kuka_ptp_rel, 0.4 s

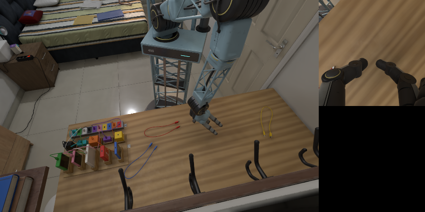R joints -43 59 -6 127 -96 -23 65, 340 318 128, -29 16 -94, 36 93 5, 18, tips 0 -21 176, 30 125 156, 0 19 178, -30 125 157. Torso joints 727. Camera 904 253 1016, -54 -21 -81, -31 95 -4

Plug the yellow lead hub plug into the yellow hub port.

PTP_REL {A1 -14.35, A2 -1.13, A3 1.56, A4 -4.09, A5 -0.01, A6 12.33, A7 3.12}
GRIP(17.3)
